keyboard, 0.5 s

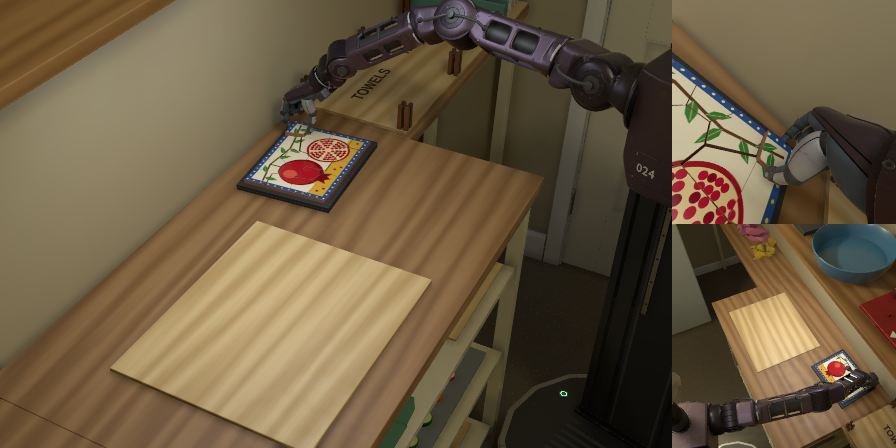R -75 1103 1808, 0 100 0, -91 0 42, 24, tips 13 14 105, 13 63 105, 6 38 52, -9 36 47, -18 35 43. Base. Camera 1138, 0 60 80, 100 -1 0

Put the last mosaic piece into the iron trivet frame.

> s1 z4 thumb -1 -15 2 index 0 16 2
